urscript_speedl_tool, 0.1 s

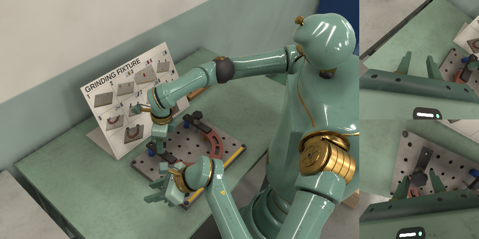R -35 837 741, -1 100 0, 12 0 99, 50. L -54 803 524, -71 69 16, 23 1 97, 39. Base. Camera 960, 2 70 72, 100 -3 0

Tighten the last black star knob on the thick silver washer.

speedl(in_tool([-0.006, -0.003, -0.006, -0.03, 0.01, -2.01]), a=5) # right
rq_move(139) # right
speedl(in_tool([0.000, 0.000, 0.000, 0.00, 0.00, 0.00]), a=5) # left
rq_move(166) # left
set_base([0.000, 0.000, 0.00])
